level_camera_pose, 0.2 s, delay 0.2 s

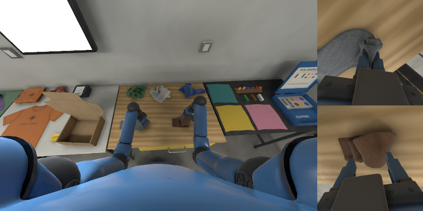R 225 761 393, -17 98 -1, 98 17 6, 68. L -107 783 347, 24 97 -8, 69 -23 -69, 12. Base. Head 0 56. Camera 1642, 0 83 56, 100 0 0
R556690348483598499598517506068 L473696337524597492569477431012 B500500500 E500500

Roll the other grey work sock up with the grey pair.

L470695340545587481566453442007
